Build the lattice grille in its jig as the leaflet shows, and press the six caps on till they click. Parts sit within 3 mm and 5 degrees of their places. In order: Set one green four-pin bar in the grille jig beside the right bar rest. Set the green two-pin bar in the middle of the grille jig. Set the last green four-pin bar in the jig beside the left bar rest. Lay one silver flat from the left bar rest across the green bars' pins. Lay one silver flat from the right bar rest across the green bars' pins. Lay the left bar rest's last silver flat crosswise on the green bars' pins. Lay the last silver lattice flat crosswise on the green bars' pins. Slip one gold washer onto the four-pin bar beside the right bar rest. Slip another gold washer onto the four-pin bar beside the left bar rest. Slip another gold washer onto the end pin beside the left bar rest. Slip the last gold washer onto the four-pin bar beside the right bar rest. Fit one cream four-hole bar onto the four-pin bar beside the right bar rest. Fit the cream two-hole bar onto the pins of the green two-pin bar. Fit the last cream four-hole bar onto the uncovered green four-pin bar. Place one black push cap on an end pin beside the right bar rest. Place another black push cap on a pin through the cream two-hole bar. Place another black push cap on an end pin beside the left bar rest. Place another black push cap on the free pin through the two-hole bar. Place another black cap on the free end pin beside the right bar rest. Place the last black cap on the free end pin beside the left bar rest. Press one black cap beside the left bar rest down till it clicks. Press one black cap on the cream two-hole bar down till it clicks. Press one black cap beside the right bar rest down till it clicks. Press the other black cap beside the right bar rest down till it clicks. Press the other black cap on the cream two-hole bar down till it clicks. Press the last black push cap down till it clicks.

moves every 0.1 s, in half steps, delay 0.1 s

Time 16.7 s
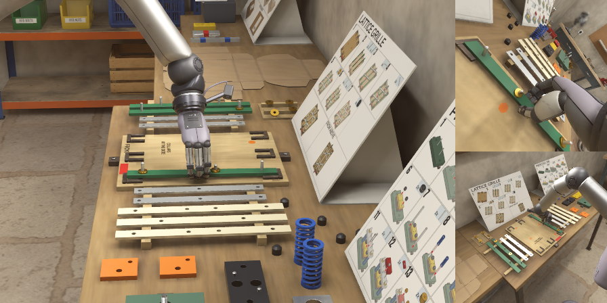C524 R490650572505600501514500401016t514524604i517553605m504553605r490553603e436548588

hold
hold
hold
R496496501
R496500501500500497500t499515495i500492498m500495498
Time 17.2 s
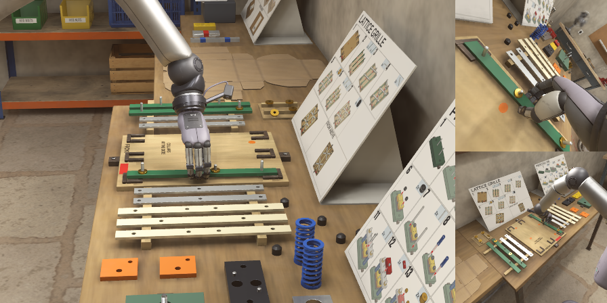C524 R490650572505600501514500401017t513524605i517553605m504553605r489552603e436548588

Rt499505498i500497499m500498499r500499500
Rt500499500i500501500m500501500r500501500
Rt500498500i500502500m500502500r500502500
Rt500497500i500503500m500504500r500504500
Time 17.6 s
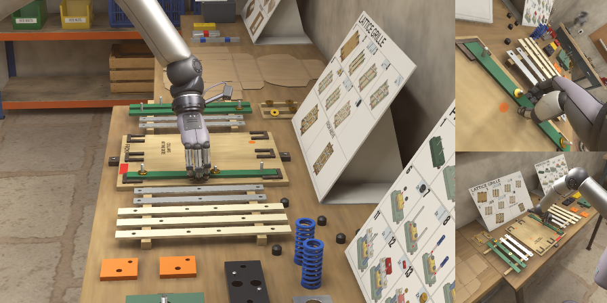C524 R490650572506600501514500401019t513522604i518554605m503554605r489553603e436548588

Rt500496500i500504500m500504500r500505500
Rt500497500m500504500r500506500
R499500501t500499500
Ri500501500
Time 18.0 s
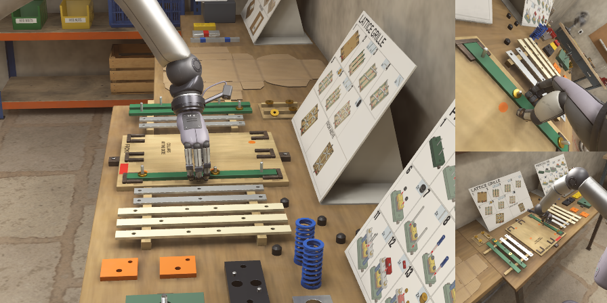C524 R489650572506600501514500401027t513519605i518558605m503558605r489558603e436548588

R497498508m500501500
R496498514e496500514
R496498514
hold
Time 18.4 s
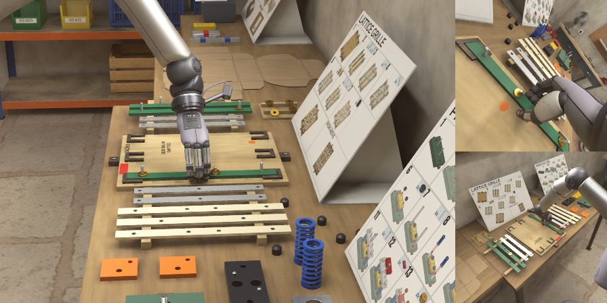C524 R489650573506600501514500401028t513519605i518559605m503560605r489560603e436548589

hold
hold
R500486503
R498470504501498499500
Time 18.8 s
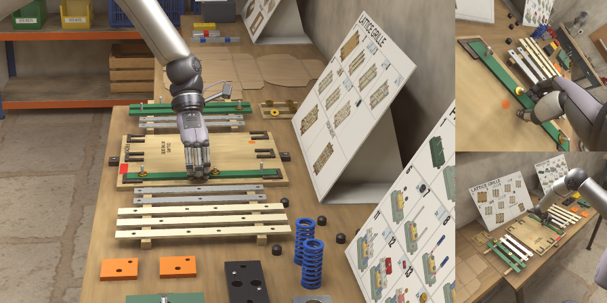C524 R489650574506600501514500401029t513519605i518561606m503560605r489560603e436548590

R497446511501492499500m500499500
R495430521500480500500
R492434542499462499500
R491450562499444499500
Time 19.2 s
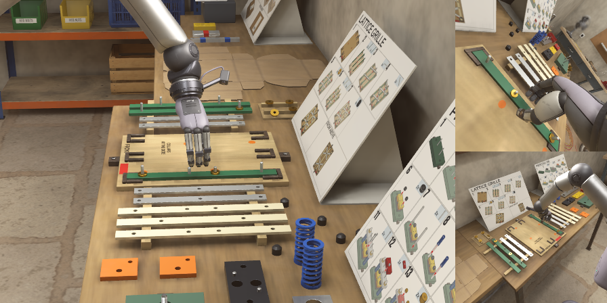C524 R489642576506600502520500402028t513519605i518560605m503560605r489561603e433543589

R490472579500430500500e461460532
R488486586500422500500
R488494589500418500500
R488498589501418499500
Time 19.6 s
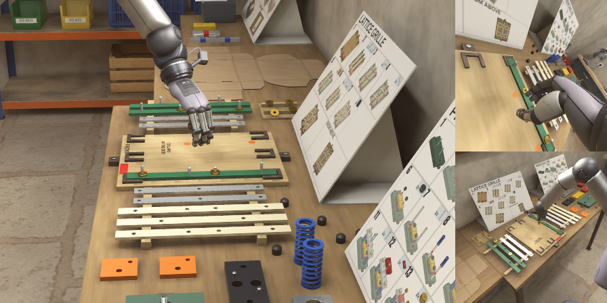C524 R488637590506600504561500421028t513519605i518559605m503559605r489561603e425535595

R489498590501418499500
R489498590501418499500
R486498590501418501500
R485500588501418501500
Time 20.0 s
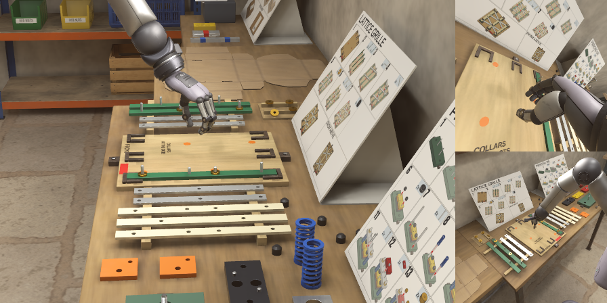C524 R487637603504600506588499453028t513519605i518559605m503559605r489561603e421533600

R486500590501416501500
R488500589503416500500
R491498589503416500500
R492496590503418500500
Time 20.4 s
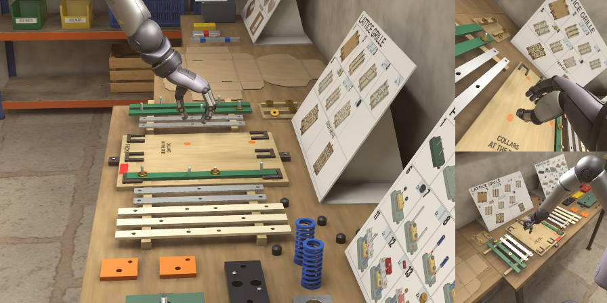C524 R484638618500600508600501499028t513519605i518559605m503559605r489561603e422533596

R492496590501418499500
R491498592501418499500
R489498590501418499500
R489498590503418500500
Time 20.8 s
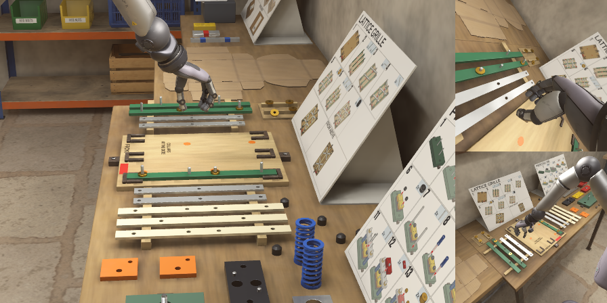C524 R483637633496600507590500544028t513519605i518559605m503559605r489561603e427536589

R491498589503416500500
R491498589501416501500
R491498589501418501500
R489498590501418501500e528558537
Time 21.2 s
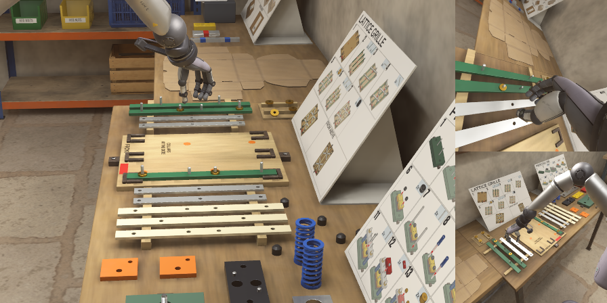C524 R481637648492600505559500581028t513519605i518559605m503559605r489561603e433543587

R488498591501418501500
R488500589501420501500
R489504577501432501500
R490508560501446501500
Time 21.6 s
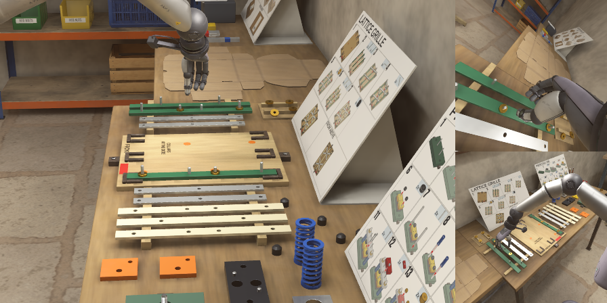C524 R480637662490599501516501599028t513519605i518559605m503559605r489561603e437553595

R494516538501466499500
R495520521501482499500
R497518508
hold
